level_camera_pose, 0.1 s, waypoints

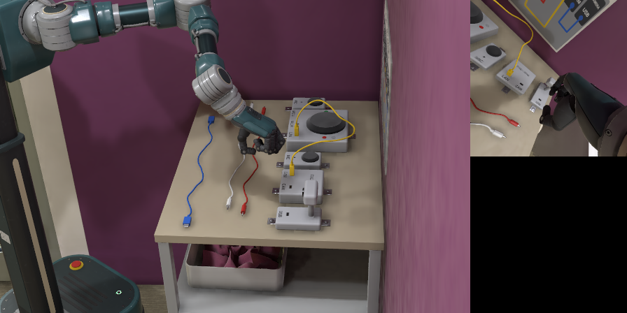R 1 1016 1585, -1 100 -8, 100 1 -7, 13, tips 17 27 106, 17 67 107, 6 44 74, -10 40 66, -22 39 60. Base. Camera 1981, -3 54 84, 100 6 0
R500754646499600492600501493013t500500500i500500500m500500500r500500500l500500500 B500500500

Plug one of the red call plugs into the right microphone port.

R501754646499600492600501493014i500501500r500501499 B505542458
